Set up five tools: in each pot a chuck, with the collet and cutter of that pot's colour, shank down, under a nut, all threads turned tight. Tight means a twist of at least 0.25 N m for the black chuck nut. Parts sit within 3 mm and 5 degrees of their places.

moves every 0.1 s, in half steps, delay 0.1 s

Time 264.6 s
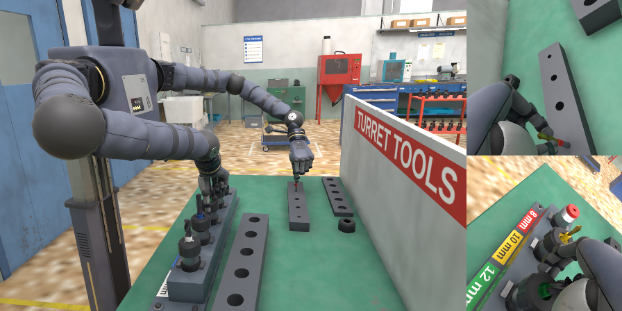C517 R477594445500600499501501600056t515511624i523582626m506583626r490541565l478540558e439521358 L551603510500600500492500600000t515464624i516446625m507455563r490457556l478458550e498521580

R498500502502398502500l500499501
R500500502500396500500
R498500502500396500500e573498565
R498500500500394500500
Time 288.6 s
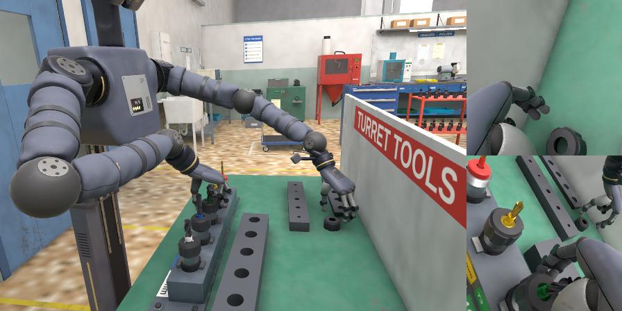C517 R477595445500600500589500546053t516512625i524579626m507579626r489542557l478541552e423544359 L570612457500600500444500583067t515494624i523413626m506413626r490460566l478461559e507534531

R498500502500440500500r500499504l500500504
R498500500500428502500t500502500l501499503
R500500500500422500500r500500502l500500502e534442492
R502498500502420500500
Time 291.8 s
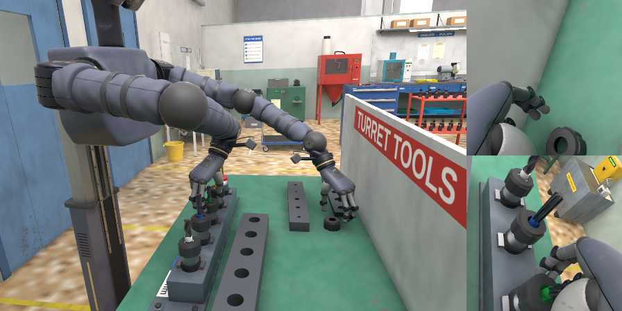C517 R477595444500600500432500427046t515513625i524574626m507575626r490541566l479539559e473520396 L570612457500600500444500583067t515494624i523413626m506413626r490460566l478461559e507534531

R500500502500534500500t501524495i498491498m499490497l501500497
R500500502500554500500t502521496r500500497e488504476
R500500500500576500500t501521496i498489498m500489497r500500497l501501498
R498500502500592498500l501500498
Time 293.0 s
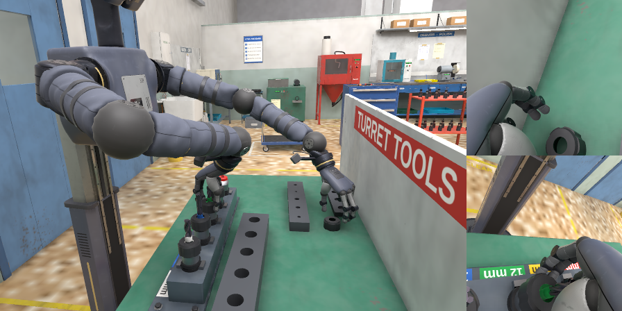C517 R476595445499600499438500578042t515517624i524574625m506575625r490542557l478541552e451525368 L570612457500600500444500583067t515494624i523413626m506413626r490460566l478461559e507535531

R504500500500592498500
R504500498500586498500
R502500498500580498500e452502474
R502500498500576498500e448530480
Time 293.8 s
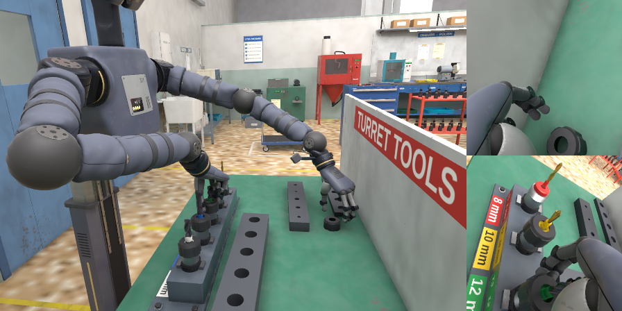C517 R477595445499600500556500583042t515517624i524574625m506575625r490543556l478542551e426534356 L570611457500600500444500583067t515494624i523413626m506413626r490460566l478461559e506534531

R504500496500574498500
R504500496500546498500
R502500496500520500500
hold
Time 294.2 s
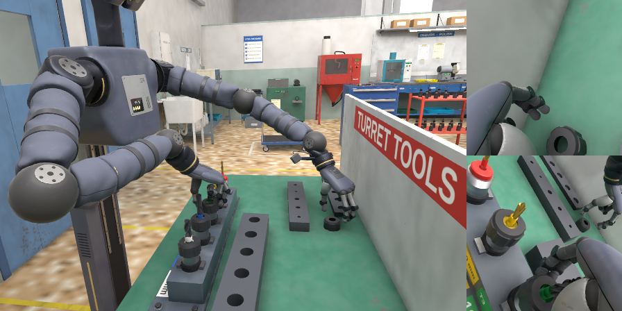C517 R477595445500600501590500544042t516517624i524574625m506575625r490543556l478542551e421548360 L570611457500600500444500583067t515494624i523413626m506413626r490460566l478461559e507534531

R502500498498500500500
hold
hold
R500500498500500500500
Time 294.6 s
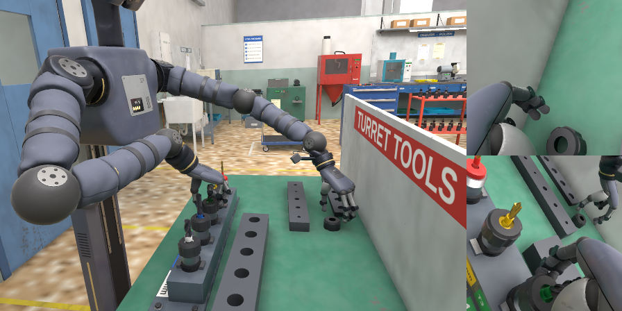C517 R477595445500600500591500541042t516517624i524574625m506574625r490543556l478542551e421548361 L570612457500600500444500583067t515494624i523413626m506413626r490460566l478461559e507534531

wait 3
Rt499520496m500489498r500501499
Rt499510499i499494499m500495499
R502500498500494500500t501500500i500499500m500499500r500499500
Rt500499500i500502500m500501500r500499501
Rt500498500i500503500m500503500
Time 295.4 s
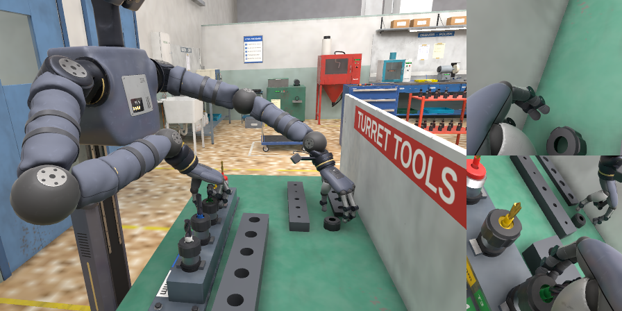C517 R477595445500600501591500542044t516515624i524574626m506575626r490543556l478542550e421548360 L570612457500600500444500583067t515494624i523413626m506413626r490460566l478461559e507534531

R500502500498492500500t499497500i500504500m500504500
R500500502500486500500t499495500i500507500m500506500r500499502l500499501
R500500502500472500500t499497500r500499504l500499503
R498500502500452500500t499499500i500503500l501498506
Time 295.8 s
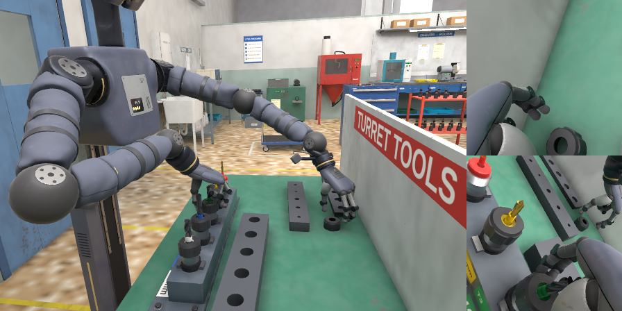C517 R478595445500600500588500547052t516512625i524579626m506579626r490542557l478541551e421547360 L570612457500600500444500583067t515494624i523413626m506413626r490460566l478461559e507534531

R498500500500434502500t499501500
R498500500500422502500r500499505l500499502e528442486
R500500500500418500500r500499505l500500502
R502498500502416500500
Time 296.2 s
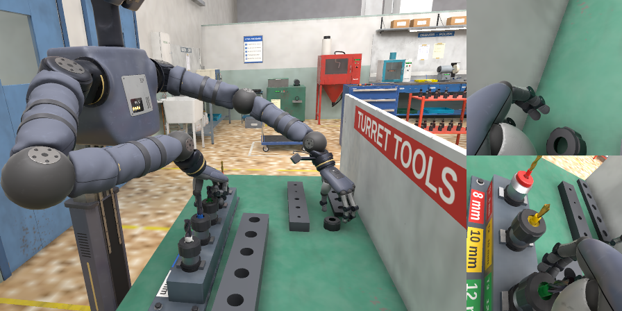C517 R477595445499600499559501581056t515511625i524582626m506582626r490541562l478539556e424538356 L570612457500600500444500583067t515494624i523413626m506413626r490460566l478461559e507534531

R500498502502416500500
R500498502502410500500l500500502
R498500502500400500500r500500501
R498498500500392500500
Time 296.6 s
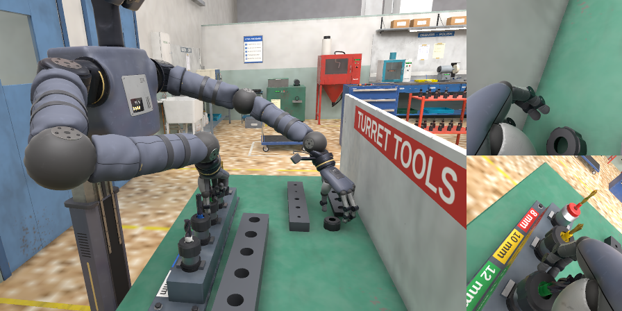C517 R477595445500600500500500600056t515511625i524582626m506582626r490540565l478539558e434533359 L570612457500600500444500583067t515494624i523413626m506413626r490460566l478461559e507534531

R498500500500390500500l501500501
R500500502500390500500e583498563
R500500502500390500500
R498500500498388500500e577482571
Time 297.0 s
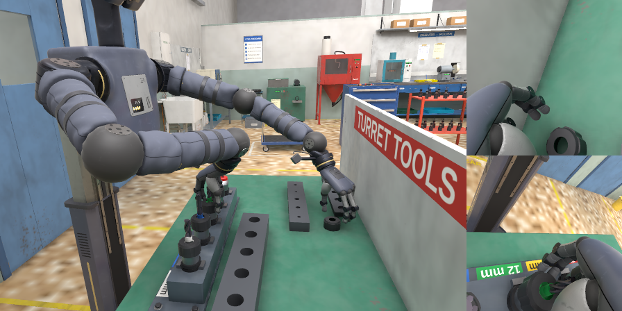C517 R477595445501600501428500570056t515511625i524582626m506582626r490540566l479539560e450534370 L570612457500600500444500583067t515494624i523413626m506413626r490460566l478461559e507534531

R498500498498388500500
R500500498498390500500e559480568
R500500500498390500500e555464564
R500500500498396500500e553444564
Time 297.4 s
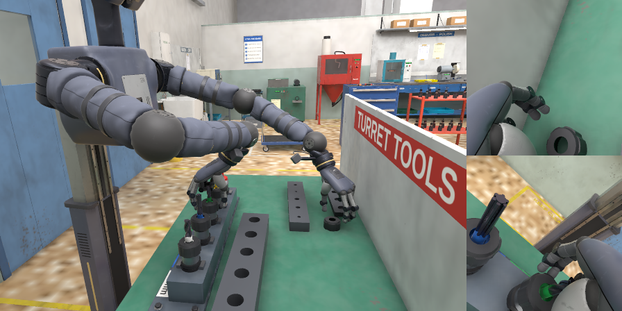C517 R477595445500600501400500495056t515511625i524582626m506582626r490540566l479539560e464530384 L570612457500600500444500583067t515494624i523413626m506413626r490460566l478461559e506534531

R500500500498414500500e540440552
R500500500500438500500
R500500500500468500500
R498500498
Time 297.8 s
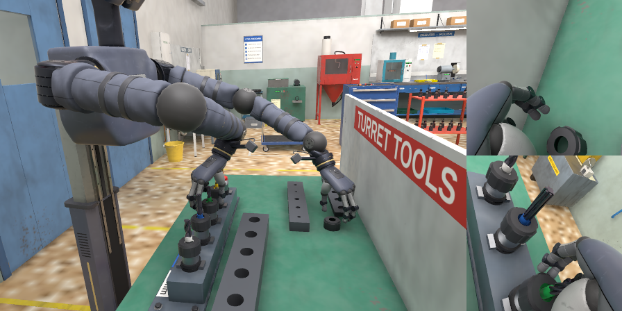C517 R477595445500600500423500436056t515511625i524582626m506582626r490540566l479539560e472520395 L570612457500600500444500583067t515494624i523413626m506413626r490460566l478461559e506534531

hold
hold
R500500502500502500500t500505500i500495500m500495500
R500500502500504500500
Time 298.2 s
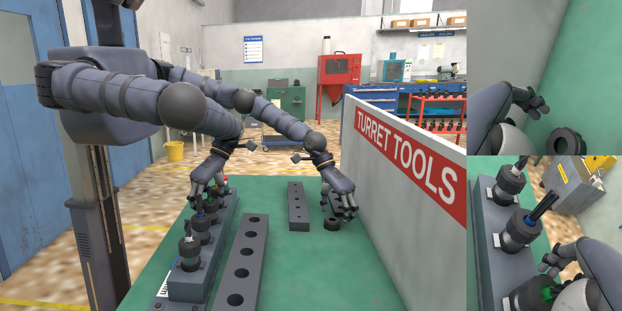C517 R477595444500600500426500433056t515511625i524582626m506582626r490540566l479539560e472520395 L570612457500600500444500583067t515494624i523413626m506413626r490460566l478461559e506534531

R500500500t500505500i500495500m500495500
Rt500504500i500494500m500494500
Rt500499500i500494500
R500500500500502500500i500494500m500500499
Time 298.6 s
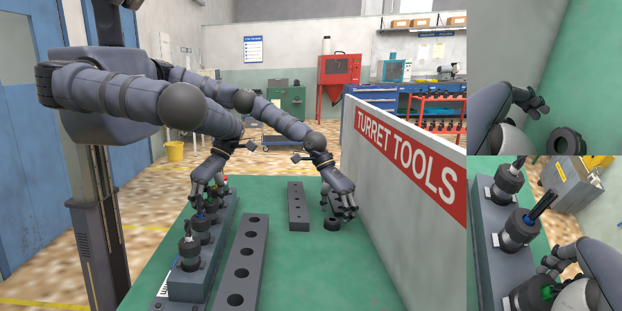C517 R477595445500600500425500434046t515515625i524576626m506577626r490540566l479539560e472520395 L570612457500600500444500583067t515494624i523413626m506413626r490460566l478461559e506534531

R500500500500506500500t500505499i499498499m500497499
R500500502500514500500t501514498i499495499m500494498r500500497l500500498
R500500502500534500500t502521496i499492498m500490497e494502488
R500500502500554500500t502521496i499490498m499489497r500500497l501500497
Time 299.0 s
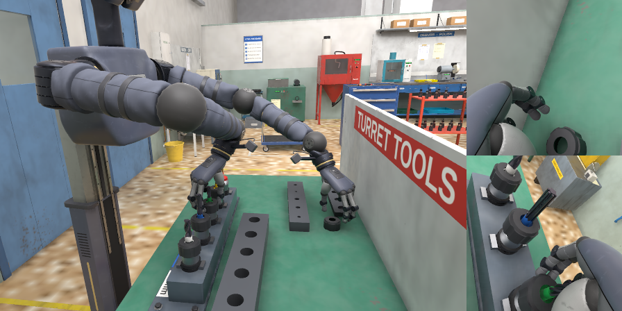C517 R477595444500600500421500438044t515516624i524574625m507576625r490540566l479539559e472521394 L570612457500600500444500583067t515494624i523413626m506413626r490460566l478461559e506534531

R500500500500576500500t502521496i499489498m499488497r500500497
R498500500502594498500r500500497l501500498e468510446
R500500502502602498500r500500497l500500498
R500500502500602500500r500500497l500500498
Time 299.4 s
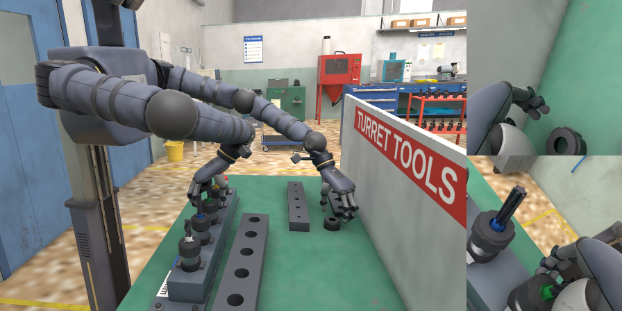C517 R477595445500600500401500487042t515517624i524574625m506575625r491540562l480539556e467522387 L570612457500600500444500583067t515494624i523413626m506413626r490460566l478461559e507534531

R502500502500602500500e445506432
R502500502500602500500i498489498r500500497l500501498
R502500500500602498500
R504500500500602498500e429496437
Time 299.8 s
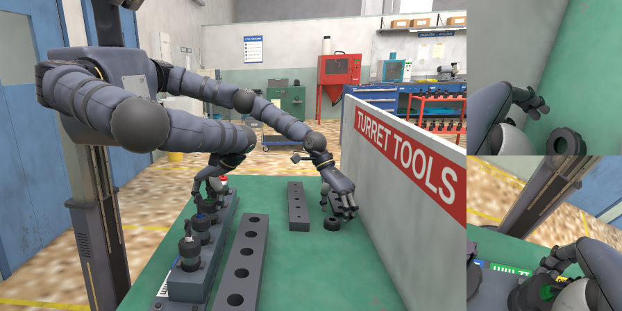C517 R477595445499600499419500559042t516517624i525574626m506575625r491540559l479540554e456524373 L570612457500600500444500583067t515494624i523413626m506413626r490460566l478461559e507534531

R504500500500602498500t501520496r499501499l500501498
R504500500500600498500
R504500500502586498500e448486464
R504500498502566498500t500520496r500502499l500501499
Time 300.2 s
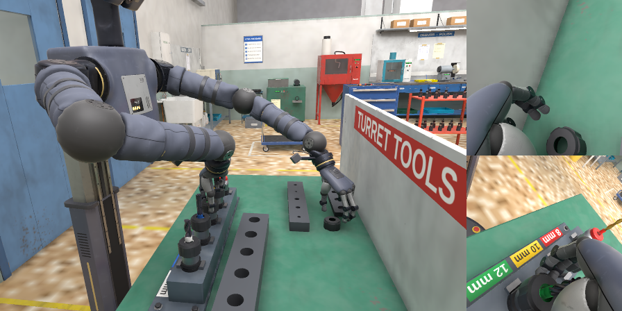C517 R477595445499600499482500598042t516517624i524574626m506575625r490541557l479541552e442523361 L570611457500600500444500583067t515494624i523413626m506413626r490460566l478461559e506534531

R504500500500536498500
R504500500
hold
hold
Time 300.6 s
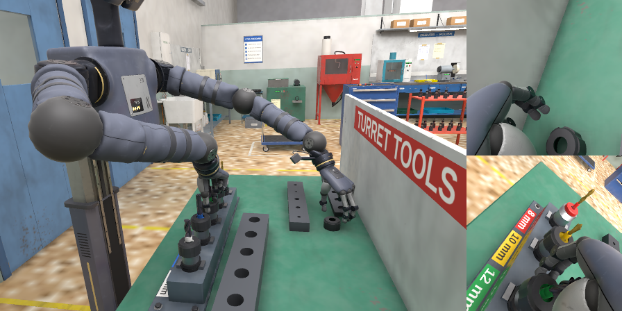C517 R477595445500600501513499599042t513517624i525573626m506575625r490542556l478542551e437522357 L570611457500600500444500583067t515494624i523413626m506413626r490460566l478461559e507534531

R504500498498502498500t504529493i497485496m500485495
R504500498498504500500t505531492i497484496m500484495
R504500498498510500500i497483496m500483495
R504500498498518498500
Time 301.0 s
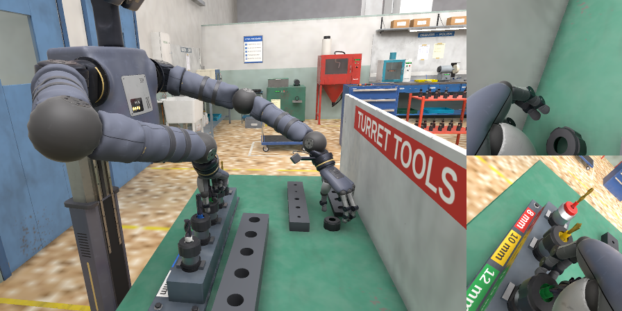C517 R477595445499600501514500599042t513517624i525573625m506575625r490542556l478542551e437521357 L570611457500600500444500583067t515494624i523413626m506413626r490460566l478461559e507534531

R504500498498532498500
R504500498498546498500t506532491r500501499
R504500498498552498500
R504500496500554498500
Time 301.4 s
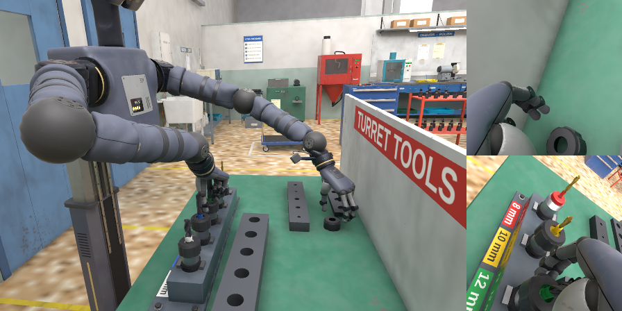C517 R477595445499600500536500593041t511517624i525572625m507575625r490543556l478542551e434522356 L570611457500600500444500583067t515494624i523413626m506413626r490460566l478461559e507534531

R504500496500554500500t510532491
R504500496498552500500
R504500496498540498500
R504500498498528498500
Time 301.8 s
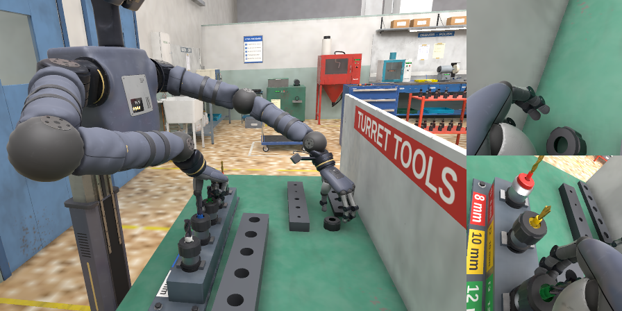C517 R477595445499600501568500573041t512518624i525573626m507575625r490543556l478542551e429529355 L570612457500600500444500583067t515494624i523413626m506413626r490460566l478461559e507534531

R504500496498522500500t510532491e502510504
R504500496498520500500
R504500496498520500500
R504500496498518500500t513532491
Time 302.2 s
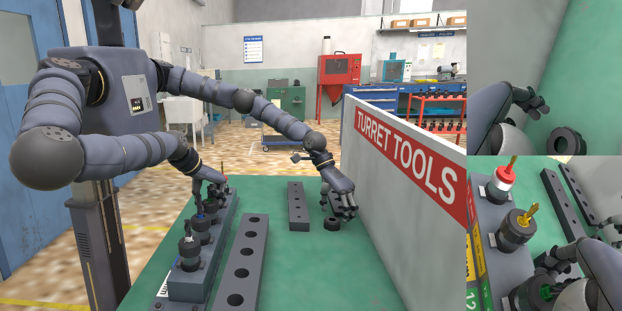C517 R477595445500600501579500561041t511517624i526573626m507575625r490543556l478542550e428532356 L570611457500600500444500583067t515494624i523413626m506413626r490460566l478461559e506534531

R502500496500512498500
hold
R502500498498504500500
Rt514533491i495482495
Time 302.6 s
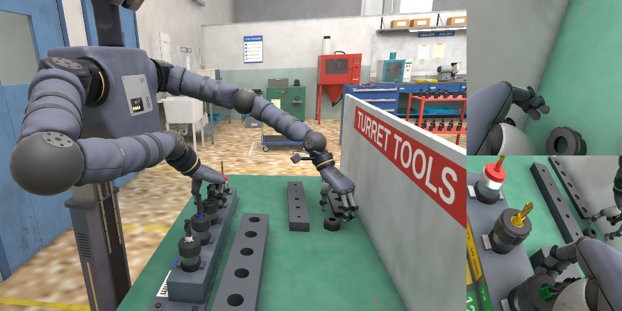C517 R477595445500600501583499555041t511517624i526573626m507575625r490543556l478542550e428534356 L570611457500600500444500583067t515494624i523413626m506413626r490460566l478461559e506534531

hold
Rt512525495i497487497m499488497 L500502500t500496500i500503500m500504500
R504500496500504500500t504509499i499495499m500496499 L498510500t500495500m500505500
R504500496500506500500t499499500i501501500m500501500 L496522500i500503500m500505500
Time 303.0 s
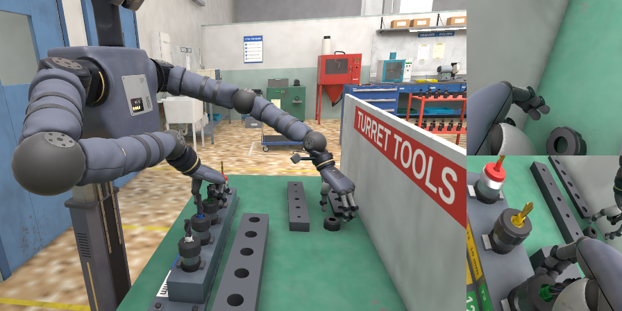C517 R477595445500600500584500555042t512517624i525573626m507575625r490543556l478542550e428534357 L570612457500600500444500583065t515493625i523413626m506413626r490460566l478461559e506534531

Rt499499500i500502500m500503500 L496530500t500496500i500504500m500505500
Rt498498499i500503500m500504500 L498530500t500496500i500504500m500505500
Rt499497499i500504500m500505500 L498524500t500496500i500504500m500506500
R498500502t501491500i499511500m500510500r500498504l500498504 L500516500t500501500i500504500m500506500
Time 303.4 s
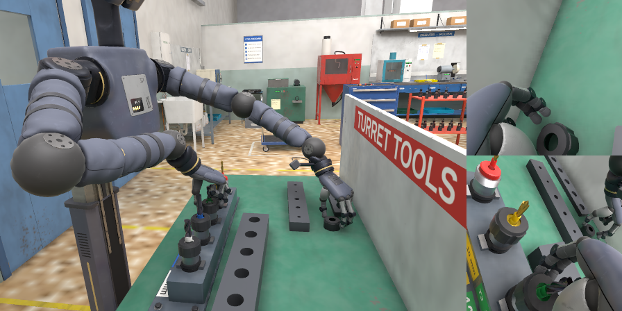C517 R478595445500600501585500553047t512514624i526576626m507577626r490543556l478542550e428534357 L569617457499600500444500583055t515488625i523418626m506420626r490460566l478461559e505538529

R498498502t502493501i499509500m500507500l500499503 L500508500i500505500m500506500
R498492500t503496501i498506500m499504500r500498507l501498506 Li500505500m500506500
R500476500t502500500r500500504l500499502 Li500506500m500500499
R500460500t502502500i499500500r500500503l500500502 Li500506500
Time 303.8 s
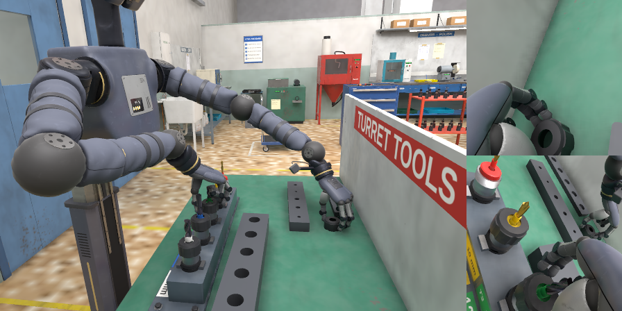C517 R477594445500600501585500553064t513507625i525586626m507585626r490541560l478540554e428534357 L569619457500600500444500583049t515489625i523423626m506427626r490460566l478461559e504540528

R498448498498498500500r500500502l500500502 Li500506500
R498444494498494500500 Lt500498500i500502500m500501500
R498452486500486500500r500500502 Lt500490500i500504499m500504500r500500499l501500499
R498464480500478500500r500500502l500500502 L500498500t501482498i499507498m500508498r500500497l501500497
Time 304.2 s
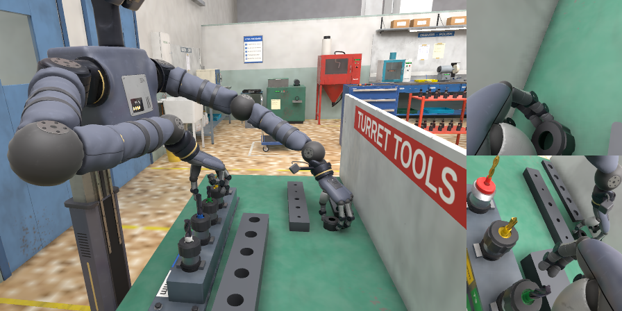C517 R477584444500600500584500554062t515508625i524586626m506585626r490541564l478540557e428529355 L569619457500600500444500583048t515490625i524428626m506426625r490460566l478461559e504540528

R496468474500472500500 L498488500t501478496i499510497m500509497
R496468468500466502500r500499501e466450480 L494474502i499511497r500500497l501500497
R496470466500464502500l501499501e464456482 L478458510500508498500t502479496i499514497m500510497r500500497l501500497
R494472468500464500500e466468488 L456448520500520500500
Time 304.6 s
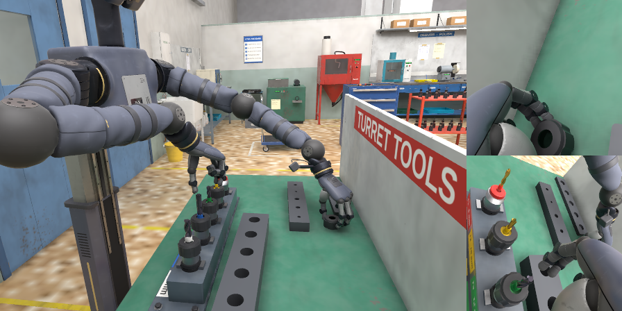C517 R477577439500600500571500570062t515508625i524586626m506585626r490541566l478540559e422520351 L569617457500600500444500583043t515486624i524428625m506428624r490460563l479461557e505538530

R494474470500464500500e470476490 L432444531500528500500m499510498r500500497l500500498
R494478470500464500500e476478492 L414444537500534500500i498513497r500499497l500500498
R494486468500464500500 L408448541500538502500e497462592
R494494466500464500500 L408448541500538502500e491466584
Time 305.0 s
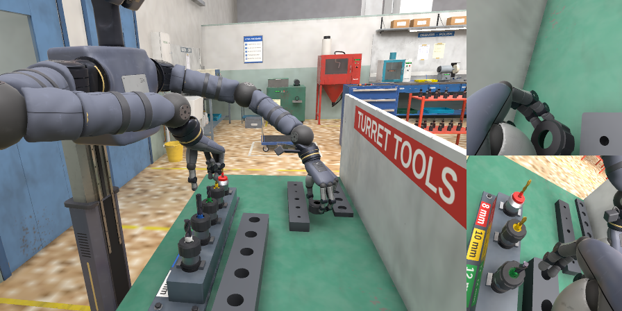C517 R476571432500600500550500586062t515508625i524586626m506585626r490540566l479539560e415514349 L556606463501600500460500592043t515486624i525429625m506429625r490460559l479461554e508529548

R496504466500464500500 L408446539500538502500t502478497r499499498l500499499e487470576
R496516468500464502500 L406448541500540502500e483476570
R494526470500466500500 L408448541500540502500e481476564
R494536474500470500500 L408448541500538502500r500498499l500499499e479478560
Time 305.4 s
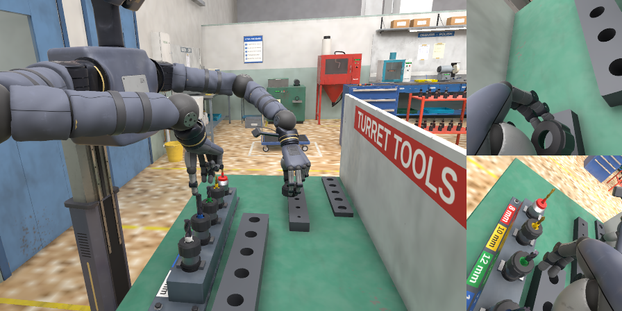C517 R475572425500600500526500597062t515508625i524586626m506585626r490540566l479539560e413513348 L536595472501600500488500599043t515486624i524429625m506429625r490459557l479460552e505522565

R496548482500480500500 L408448539500538502500e478480554
R498558490500488500500 L408448539500538502500e476480552
R498566494 L408448539500540502500e476478548
R500568498 L408448539500540500500
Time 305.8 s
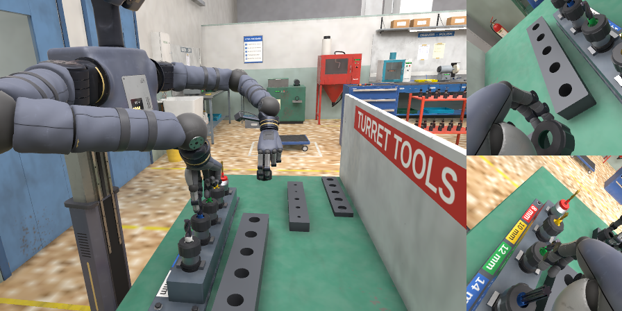C517 R474582420500600500510500599062t515508625i524586626m506585626r490540566l479539560e414517349 L516584480500600500515500599043t515486624i524429625m506429625r490457556l478459551e500518578

R500554500 L406450541502538502500
R500534500500496500500 L408450539502538502500
R500514500500478500500 L416460537500536502500
R498504500500456500500 L426476533500532502500
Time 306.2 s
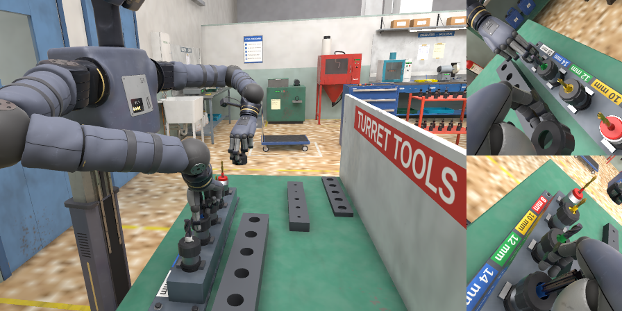C517 R474593420500600500508500600062t515508625i524586626m506585626r490540566l479539560e416521350 L497574489501600500542500591043t515486624i524429625m506429625r490457556l478459551e495514586

R500500500500432498500 L448490522500524502500e490494514
R500500500500412500500 L468500514500514502500
R502500500498402500500 L486502506500506500500
R502500500498402500500e584504539 L496502502
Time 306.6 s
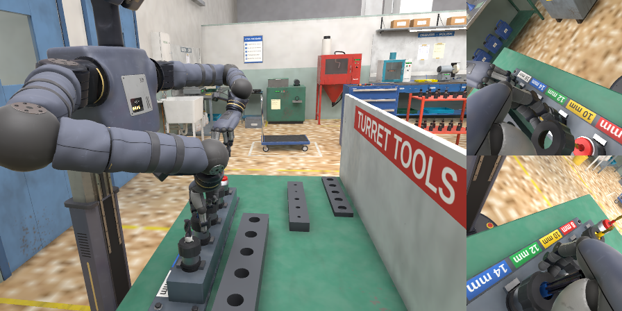C517 R473594420500600500462500593062t515508625i524586626m506585626r490540566l479539560e427523353 L485571494500600500557500582043t515486624i524429625m506429625r490457556l478459551e492513590

R500498500500402500500
R498498500500402500500
R498500500498400500500e568496545
R500500500498400500500
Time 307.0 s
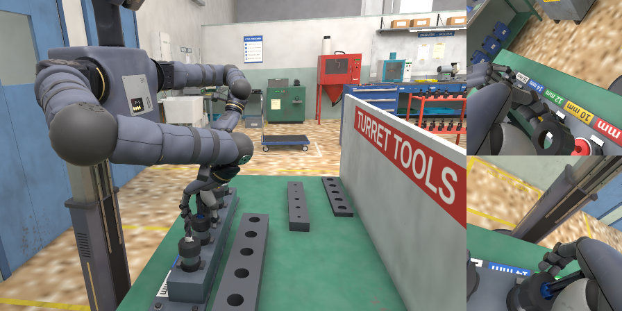C517 R473594420500600501410500543062t515508625i524586626m506585626r490540566l479539560e443524362 L484571495500600500558500581043t515486624i524429625m506429625r490457556l478459551e492513590

R502498500498402500500e554488542
R500500500500406500500
R500500500500422500500e534484530
R500500500500442500500e528468522 Lt503478496i497513497m501509497l500499500
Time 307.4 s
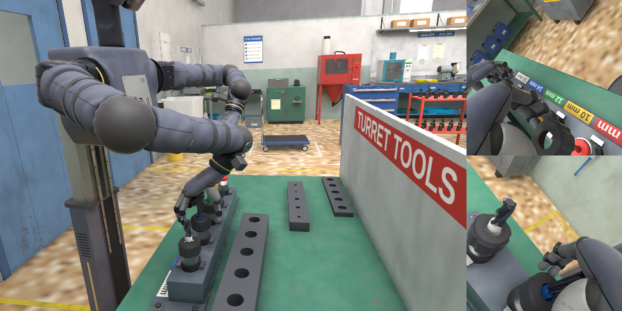C517 R474594420500600500404500472062t515508625i524586626m506585626r490540566l479539560e454523370 L484571495500600500558500581043t515486624i524429625m506429625r490457556l478459551e492513590

R500498498500470500500
hold
R498500500500500500500
hold
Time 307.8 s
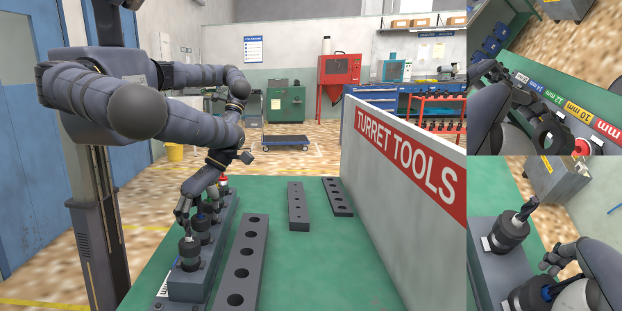C517 R474594420500600500415500447062t515508625i524586626m506585626r490540566l479539560e458518373 L484571495500600500558500581043t516487625i523429626m507429625r490457556l478458551e492513590

Rt500503500i500497500m500496500
R500500500t500504500i500496500m500495500 L498504498
R500500500500502500500t500504500m500495500 L496508496
Rt500504500i500496500m500495500 L496514496
